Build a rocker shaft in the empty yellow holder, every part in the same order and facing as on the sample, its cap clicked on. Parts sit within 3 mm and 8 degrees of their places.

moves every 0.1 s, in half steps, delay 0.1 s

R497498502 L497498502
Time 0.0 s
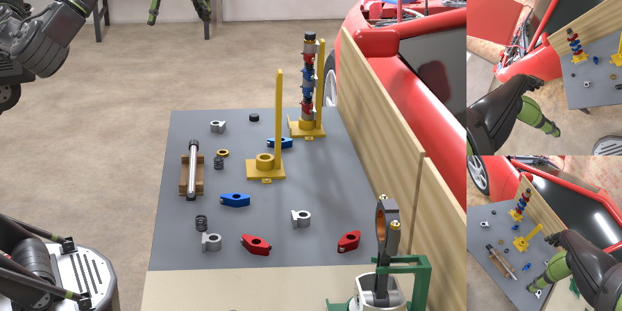C527 R469596601499600500593501536096t515488623i521606624m504606625r487607622l472604602e405598555 L436596705500600501407500464096t515512623i521394624m504394625r487393622l472396602e377563764

B500498499
B501494498
B501488495
R499498496 L499498496 B501481493
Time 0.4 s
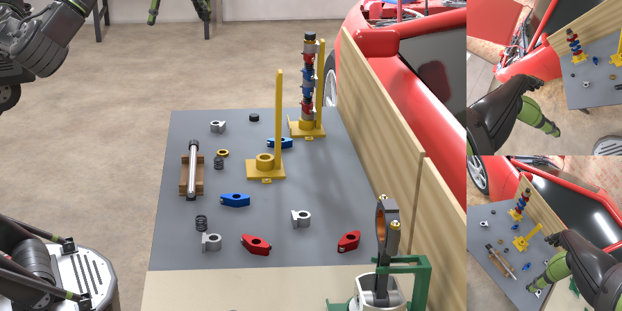C527 R469596600499600500593501536096t515488623i521606624m504606625r487607622l472604602e405598554 L436595704500600500407500464096t515512623i521394624m504394625r487393622l472396602e378563763

B502475490
B503470488
B503465486
B503459484
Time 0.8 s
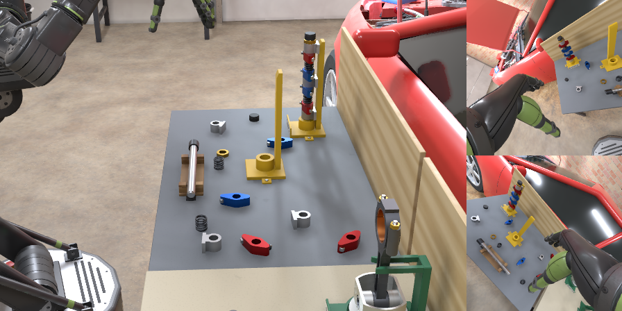C527 R472596585499600500595501533096t515488623i521606624m504606625r487607622l472604602e406598543 L442595689500600501405500467096t515512623i521394624m504394625r487393622l472396602e385563752

B503455483
B503451481
B504448479
B504444478
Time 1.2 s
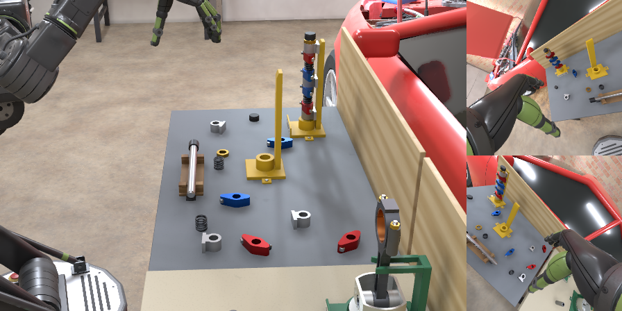C527 R475596560499600500596501527096t515488623i521606624m504606625r487607622l472604602e408598522 L452596665500600501404500472096t515512623i521394624m504394625r487393622l472396602e397563732

B504442478
B504440477
B504440476
B504439476
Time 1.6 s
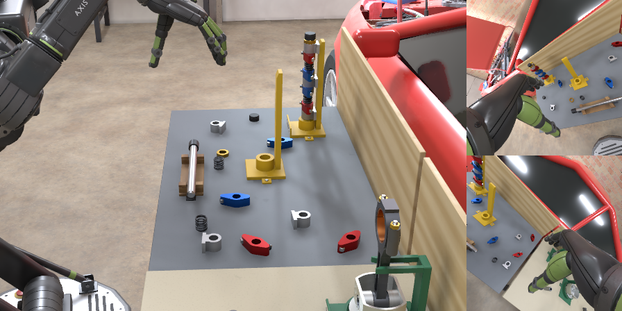C527 R478597527499600501598501521096t515488623i521606624m504606625r487607622l472604602e408598494 L462596634500600501402500479096t515512623i521394624m504394625r487393622l472396602e411563705

B504439476
B504440477
B504442477
B504444478
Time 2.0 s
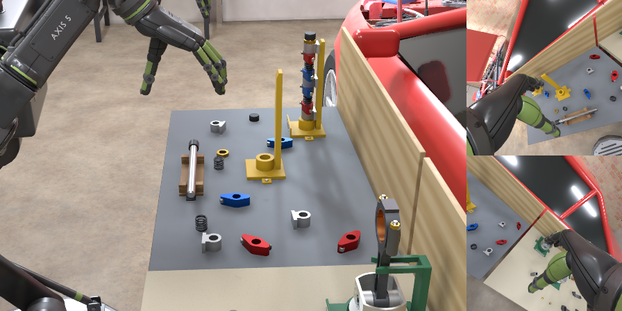C527 R478596493499600501599501514096t515488623i521606624m504606625r487607622l472604602e406598466 L470595601500600501401500486096t515512623i521394624m504394625r487393622l472396602e425563676

B504446479
B504450480
B504454481
B503458483
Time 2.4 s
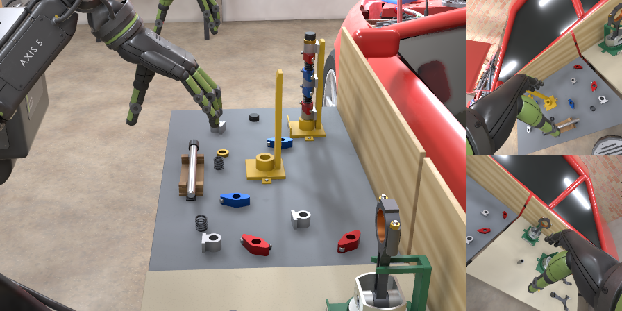C527 R477597464499600501600501507096t515488623i521606624m504606625r487607622l472604602e403597440 L475595572500600501400500492096t515512623i521394624m504394625r487393622l472396602e435563649

B503462486
B502468488
B502473489
B502479491
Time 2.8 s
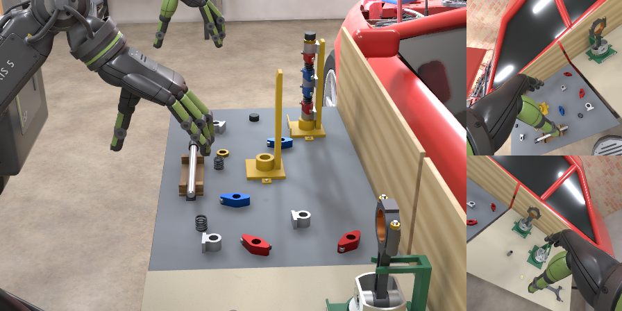C527 R475597444499600501600501503096t515488623i521606624m504606625r487607622l472604602e399597422 L477596552500600501400500497096t515512623i521394624m504394625r487393622l472396602e441563629

B502485494
B501492497
hold
hold
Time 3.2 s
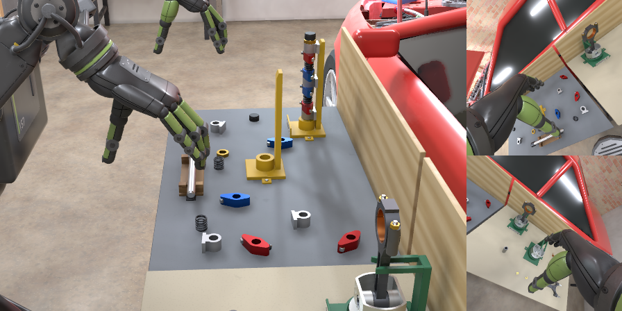C527 R474597436499600501600501502096t515488623i521606624m504606625r487607622l472604602e398597415 L478596545500600501400500498096t515512623i521394624m504394625r487393622l472396602e443563621

hold
hold
hold
hold
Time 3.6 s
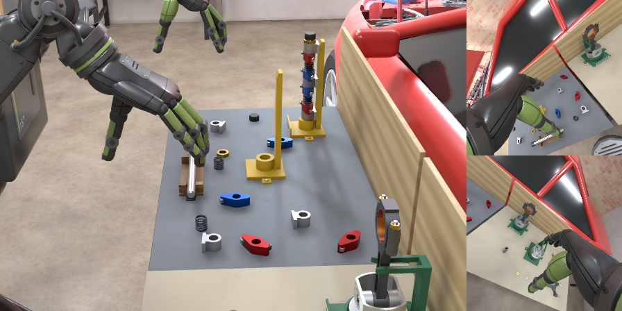C527 R474596437499600501600501502096t515488623i521606624m504606625r487607622l472604602e398597415 L478595546500600501400500498096t515512623i521394624m504394625r487393622l472396602e443563621

hold
hold
hold
L497498502
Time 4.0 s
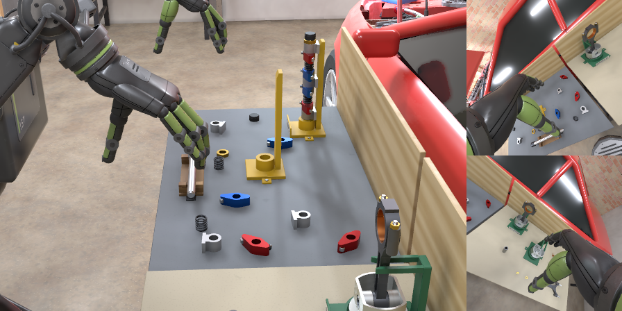C527 R474596437499600501600501502096t515488623i521606624m504606625r487607622l472604602e398598415 L478595545500600501400500498096t515512623i521394624m504394625r487393622l472396602e443563621

Li501500500r500513502l500503502
Li502500500m501500500r500540494l502524507
Lm502500500r502561468l506556494
Li502500500r503552450l507561465
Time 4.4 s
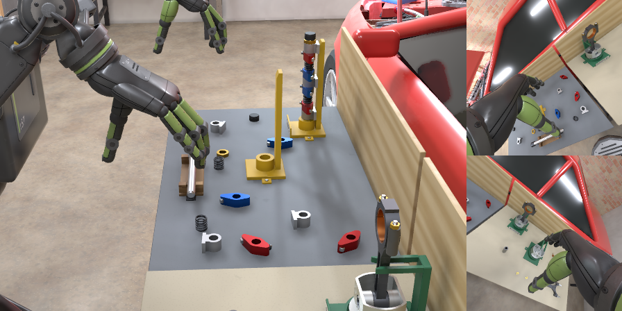C527 R474596437499600501600501502096t515488623i521606624m504606625r487607622l472604602e398597415 L478595545500600501400500498096t515512623i522395624m504394625r487421620l473410608e443563621

Lr502525454l504539454
Lr501505474l502510464
Ll500500488
R498498501 Lt500498501i500503501m500502500r500500496l501499494
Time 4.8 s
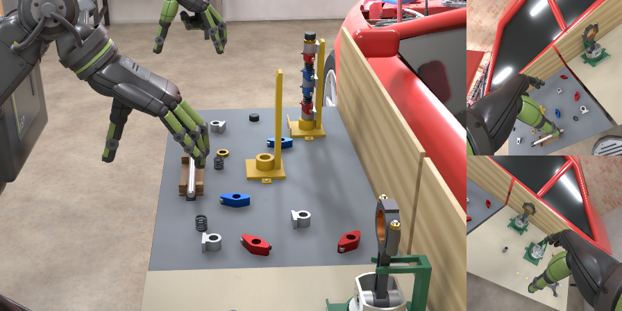C527 R474596437499600501600501502096t515488623i521606624m504606625r487607622l472604602e398597415 L478595545500600501400500498096t515512623i524395624m506394625r490460569l478462563e443563621

L498492504t500488501i500515501m500512500
L501486507r500500499
L504494517498498501500t500487501i500511500m500512500
L508512529495496504500t500488500i500510500m500512500
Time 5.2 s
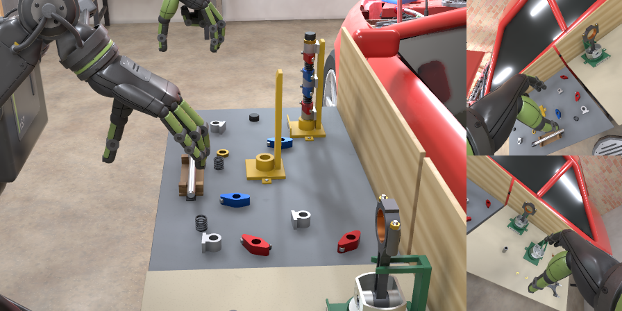C527 R474597437499600501600501502096t515488623i521606624m504606625r487607622l472604602e398598415 L479594546500600501400500498080t515501624i524409626m506405625r490460566l479461559e443563621

L512538544495496504500t500487500i500511500m500512500
L515562557494496502500t500489500i500511500m500512500
L511578565493496503500t500489500i500509500m500512500
L507584566t500497500m500505500
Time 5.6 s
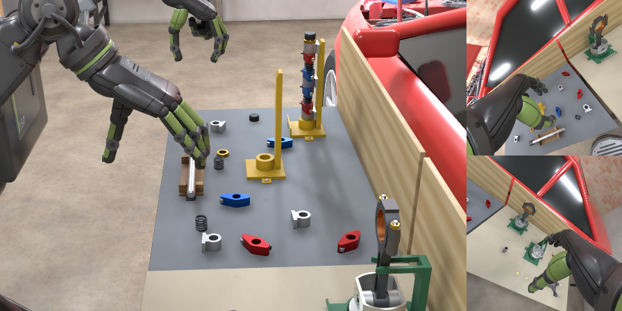C527 R474597437499600501600501502096t515488623i521606624m504606625r487607622l472604602e398597415 L482604555497600496400497495053t515487625i524421626m506419625r490460566l479461559e444569630

L503584564497498502500t500498500m500505500e489548563
L499584562497498502500t500497500
L496582565t500495499i500504499m500503499
L494582566498498501500t500499500i500501500m501501500
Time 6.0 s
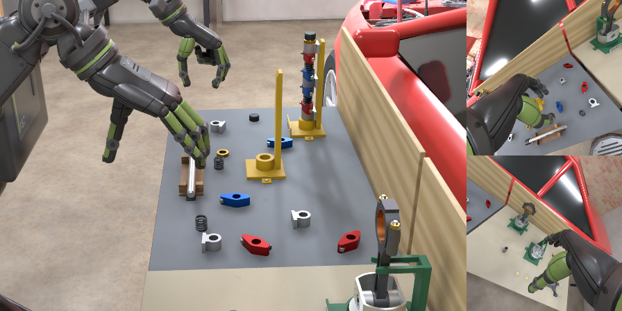C527 R474597437499600501600501502096t515488623i521606624m504606625r487607622l472604602e398598415 L482623569495600493400495494043t515483625i524425626m506425625r490460566l479461559e441581645

L493582567t500499500
L488582566i500498500
L484582567e457544552
L483580568502500499500e450538553
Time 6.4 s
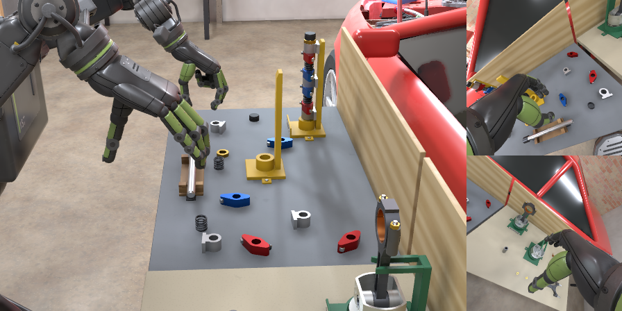C527 R474596437499600501600501502096t515488623i521606624m504606625r487607622l472604602e398598415 L481641583495600493400494493040t515481624i524426625m507426625r490460566l479461559e435593658

L483578568503500498500
L480578567503502498500
L478578569503502498500
L475578568503502498500
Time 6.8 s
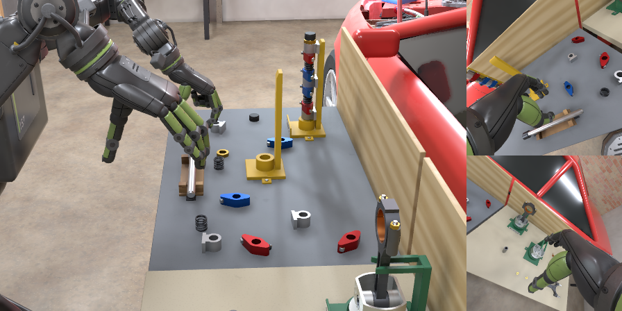C527 R474597437499600501600501502096t515488623i521606624m504606625r487607622l472604602e398598415 L477659597496600494400496494041t515481624i524425625m507426625r490460566l479461559e423602669

L474578567505502496500
L474578567505502496500
L479576563505502496500
L484574557505502496500
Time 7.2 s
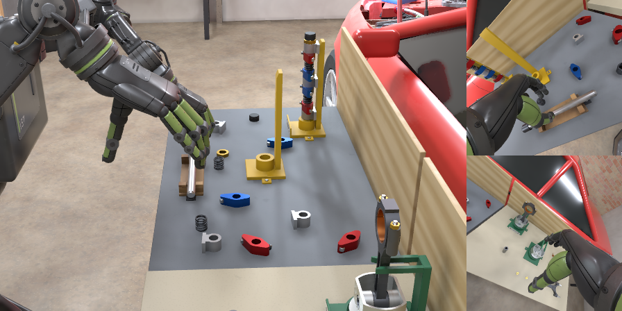C527 R474596437499600501600501502096t515488623i521606624m504606625r487607622l472604602e398598415 L472676612498600497400498496041t515481624i524425625m507426625r490460566l479461559e409610676

L493562542505502496500
L502542524
L503522510
hold
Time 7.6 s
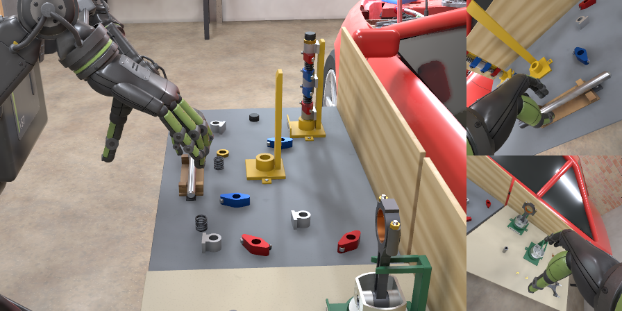C527 R474596437499600501600501502096t515488623i521606624m504606625r487607622l472604602e398598415 L471688619500600500400500497041t515481624i524425625m507426625r490460566l479461559e403614678

L500500500
hold
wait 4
L498496501
hold
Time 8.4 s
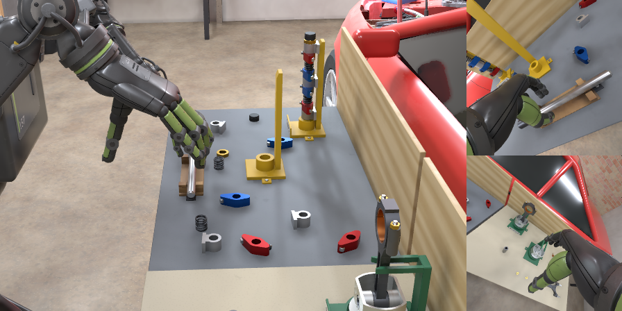C527 R474596437499600501600501502096t515488623i521606624m504606625r487607622l472604602e398598415 L471688619500600500400500497041t515481624i524425625m507426625r490460566l479461559e403614678

hold
L498498501
hold
L498500501500502500500
L500510500
L500520500500502500500t500495500i500505500m500505500e512500496
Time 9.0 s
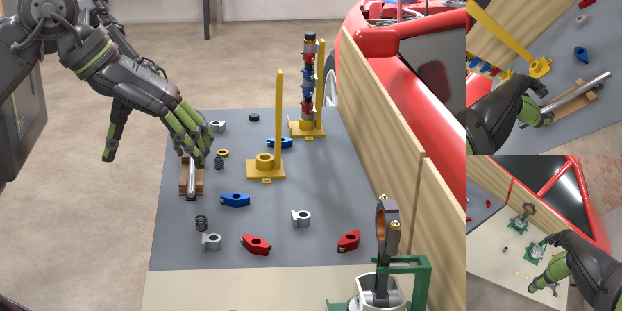C527 R474596437499600501600501502096t515488623i521606624m504606625r487607622l472604602e398598415 L471688620500600500400500498041t515481624i524425625m507426625r490460566l479461559e403614678

L501528502
L501530502t500495500m500505500
L499526498t500496500i500505500m500505500
L500518500t500496500i500505500m500505500
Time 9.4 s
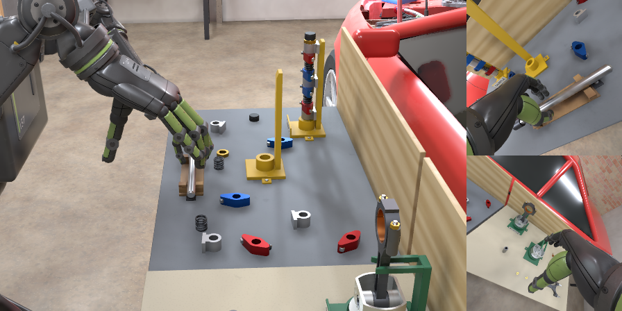C527 R474596437499600501600501502096t515488623i521606624m504606625r487607622l472604602e398598415 L472695619500600500400500498030t515476624i524430625m507431625r490460566l479461559e405615677

Lt500496500m500505500
Lt500495500i500505500m500505500
Lt499495500i500505500m500505500
Lt499496500i500505500m500505500
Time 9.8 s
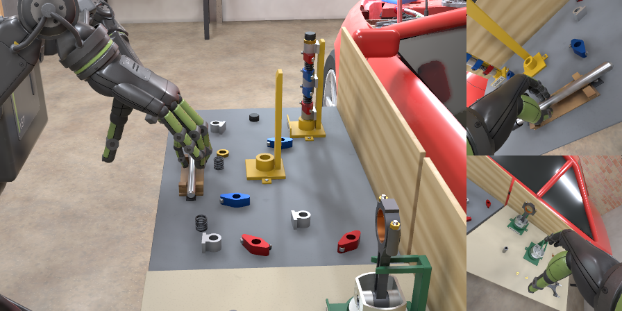C527 R474596437499600501600501502096t515488623i521606624m504606625r487607622l472604602e398598415 L472696619500600500400500498019t516471625i524436625m507437626r490460566l479461559e406616677

Lt499500500i500505500m500501500
Lt500496499i500501500m499502499
Lt501491498i499503499m499504498r500500498l500500498
Lt501487496i499504498m499506497r500500497
Li499505498l501500497
Lt501488496i499506498m500508497r500500497
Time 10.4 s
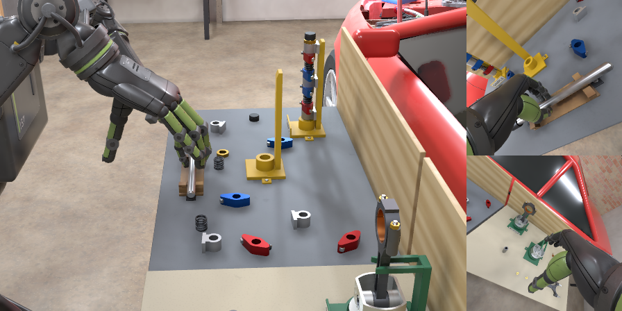C527 R474596437499600501600501502096t515488623i521606624m504606625r487607622l472604602e398598415 L472696619500600500400500498016t515469625i524439626m506439626r490460564l479461558e406616677

L498498501t501488497i499507498r500500497l501499497
hold
Lr500500497l500500498
Li499506498l500500498
Lr500499497l500500498
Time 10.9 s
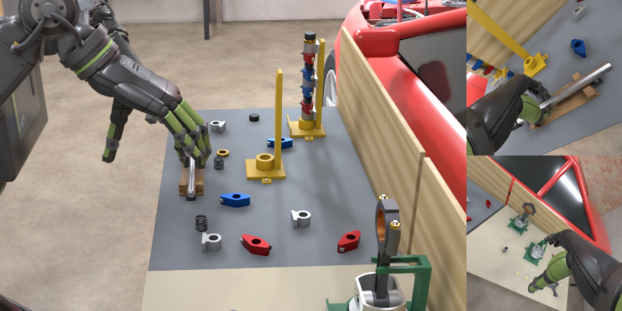C527 R474596437499600501600501502096t515488623i521606624m504606625r487607622l472604602e398598415 L472696619500600500400500498015t515469624i524439625m507439626r490460560l479460554e406616677

hold
Lr500499498l500499498
Lt501483494i498508497m499509496r500499499l500499499
Lt503473490i498513496m499514494r500498499
Lt503469487i497515494m499516492l500499500
Li498516494
Lr499499499
L498494501l500500499
L498490501
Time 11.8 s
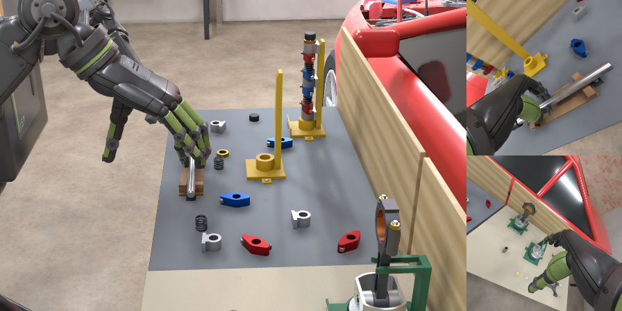C527 R474596437499600501600501502096t515488623i521606624m504606625r487607622l472604602e398598415 L472696619500600500400500498014t515468624i524440625m507439625r490457557l478459552e406616677

L500486500
L502484499
L500482500
hold
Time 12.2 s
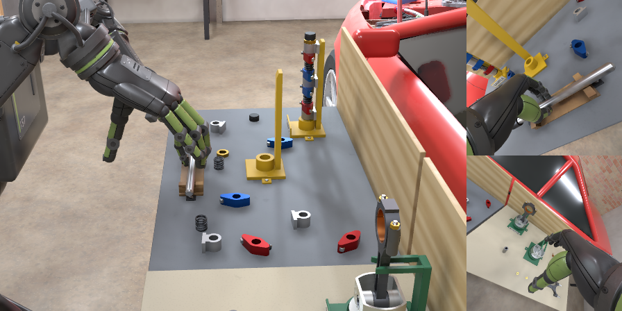C527 R474596437499600501600501502096t515488623i521606624m504606625r487607622l472604602e398598415 L472695620500600500400500498014t515468624i525440625m507439625r490457556l478459551e405615677

L497486500
hold
hold
hold
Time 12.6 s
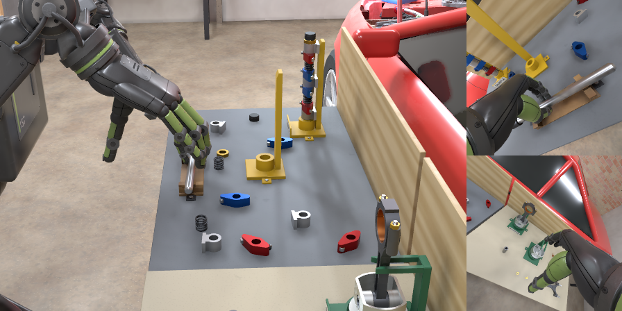C527 R474596437499600501600501502096t515488623i521606624m504606625r487607622l472604602e398598415 L472694620500600500400500498014t515468624i525440625m507439625r490457556l478459551e405615677

L500488500
L499480498t504469486
L497470500
L498460501497500500500
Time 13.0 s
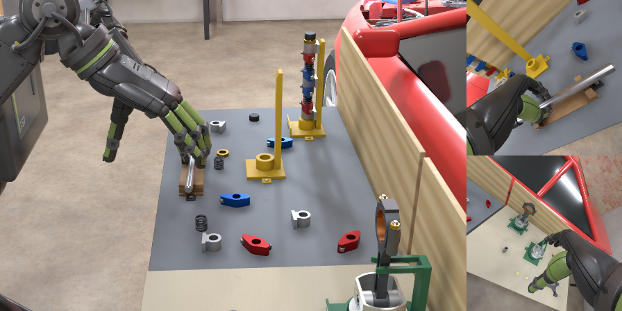C527 R474596437499600501600501502096t515488623i521606624m504606625r487607622l472604602e398598415 L472692620500600500400500498014t515468624i525440625m507439625r490457556l478459551e404614677

L504452502492498499500
L507448502488496497500
L514448504481496495500
L521448507475498494500
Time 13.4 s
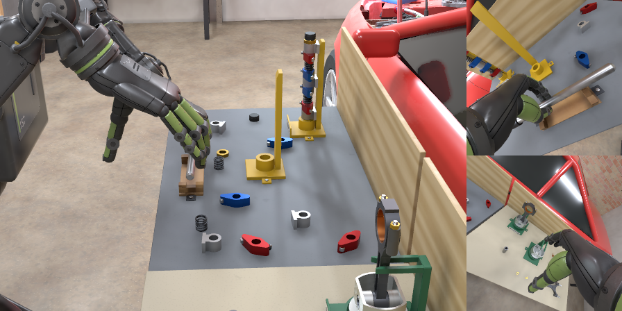C527 R474596437499600501600501502096t515488623i521606624m504606625r487607622l472604602e398598415 L473684620501600495400501497013t515468624i525440625m507439625r490457556l478459551e400612679

L529452510469498494500
L533458509465500492500
L536464510464498490500
L536468510464498490500
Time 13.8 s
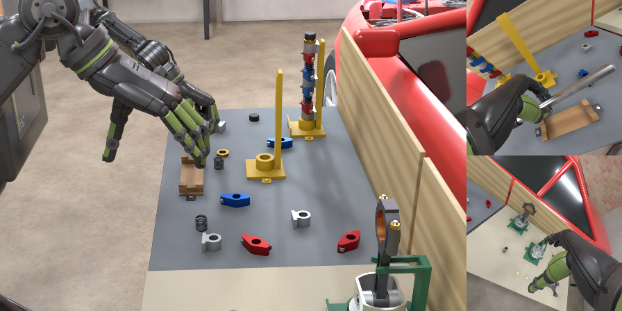C527 R474596437499600501600501502096t515488623i521606624m504606625r487607622l472604602e398598415 L479675620505596473400504495013t515468624i525440625m507439625r490457556l478459551e394611680

L535472508464496493500
L535474508464494493500t505469487m498516492
L531478506465492492500
L529478507465490492500
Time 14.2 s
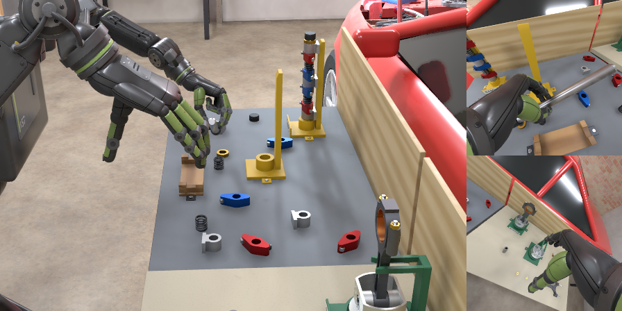C527 R474596437499600501600501502096t515488623i521606624m504606625r487607622l472604602e398598415 L488669621512585449401508490013t515468624i525440625m507439625r490457556l478459551e393611680

L528478506465488492500
L527478504465486492500
L524480504467484491500
L521480507468482492500
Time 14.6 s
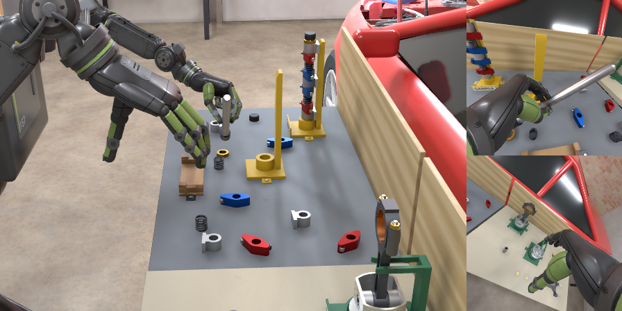C527 R474596437499600501600501502096t515488623i521606624m504606625r487607622l472604602e398598415 L495665622521569430403510480013t515468624i525440625m507439625r490457556l478459551e394612680

L519480505470480491500e496518498
L517480505471478490500e499522498
L515482503473476491500t507469486
L514480502473474491500
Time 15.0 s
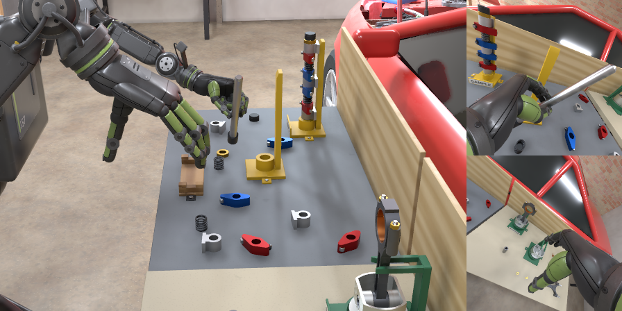C527 R474596437499600501600501502096t515488623i521606624m504606625r487607622l472604602e398598415 L500662623536550421407509463013t514468624i525440625m507439625r490457556l478459551e394615680

L512482498475474492500
L509484498477472490500
L510480500478470489500
L507484499480470491500
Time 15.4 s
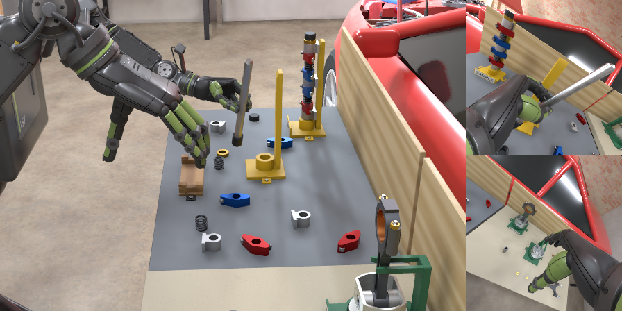C527 R474596437499600501600501502096t515488623i521606624m504606625r487607622l472604602e398598415 L504659623555532423417507444013t515468624i525440625m507439625r490457556l478459551e396617679

L507484499483468491500
L506486498485468491500
L507488497487468490500
L509490498488466489500
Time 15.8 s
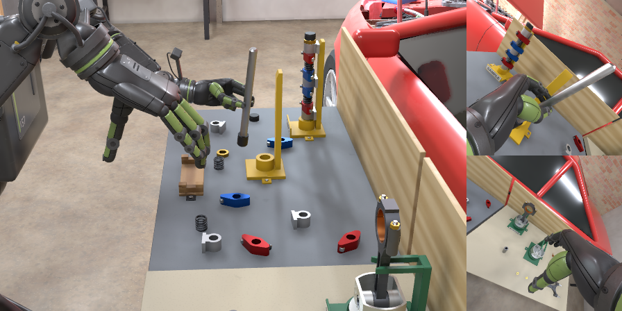C527 R474596437499600501600501502096t515488623i521606624m504606625r487607622l472604602e398598415 L507656623573519435433503426013t515468624i525440625m507439625r490457556l478459551e400620678

L509494498488466489500
L510496500491468489500
L513502500493474491500
L514508502494478489500
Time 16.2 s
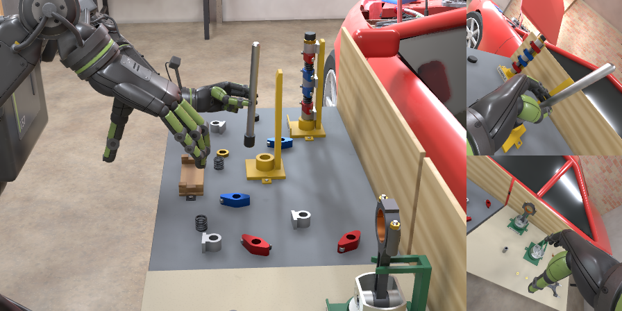C527 R474596437499600501600501502096t515488623i521606624m504606625r487607622l472604602e398598415 L509655623588508453453500412013t515468624i525440625m507439625r490457556l478459551e408626674

L517512502495484491500
L515514503497490493500
L512510503
L506506501500498497500
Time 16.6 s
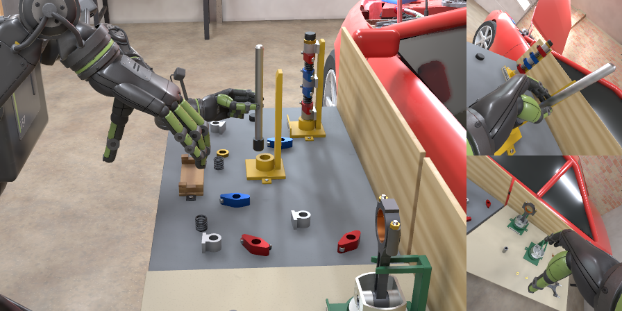C527 R474596437499600501600501502096t515488623i521606624m504606625r487607622l472604602e398598415 L514658624593501465465500407013t515468624i525440625m507439625r490457556l478459551e415632670

L501498502
L498496501499500498500
hold
hold
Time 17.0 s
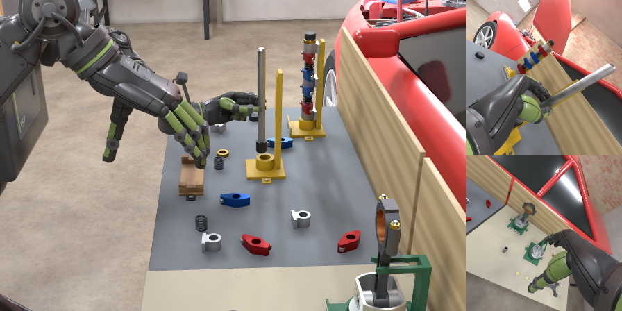C527 R474596437499600501600501502096t515488623i521606624m504606625r487607622l472604602e398598415 L515660624594500465465500406013t515468624i525440625m507439625r490457556l478459551e416633669

hold
hold
L497494500
hold
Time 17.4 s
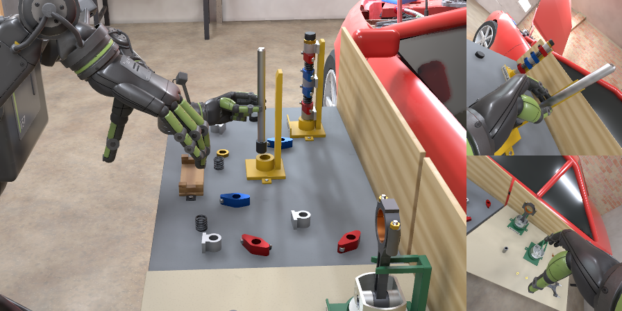C527 R474596437499600501600501502096t515488623i521606624m504606625r487607622l472604602e398598415 L515660624594500465465500406013t515468624i525440625m507439625r490457556l478459551e416633669

L497494500
Lt508469487i496516494
hold
hold
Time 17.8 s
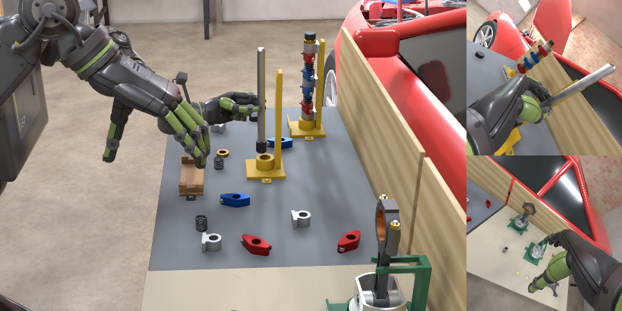C527 R474596437499600501600501502096t515488623i521606624m504606625r487607622l472604602e398598415 L515660624594500465465500406013t515468624i524440625m507439625r490457556l478459551e416633669

hold
L500498500
L503502500498500501500t505469486i498517493m499514494
L506504501
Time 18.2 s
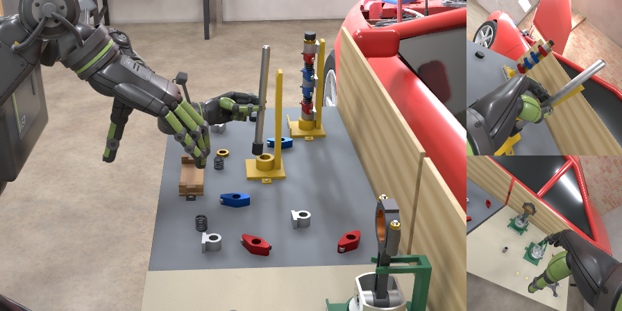C527 R474596437499600501600501502096t515488623i521606624m504606625r487607622l472604602e398598415 L515660624594500465465500406013t517468624i522439626m506441625r490457556l478459551e416633669

L508504501497500500500
L508504501496500501500
L504502502
L501498502
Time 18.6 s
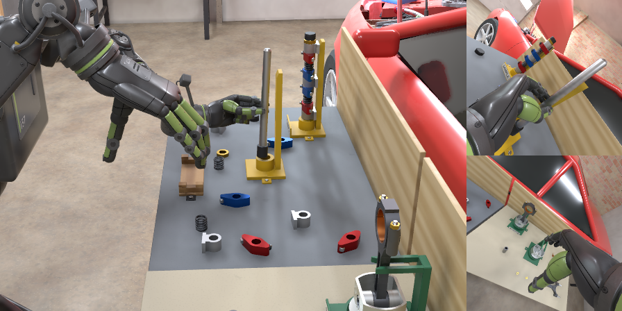C527 R474596437499600501600501502096t515488623i521606624m504606625r487607622l472604602e398598415 L517662624594500465465497406013t517468624i522439625m506441625r490457556l478459551e417634668

Lt504469486
hold
hold
hold
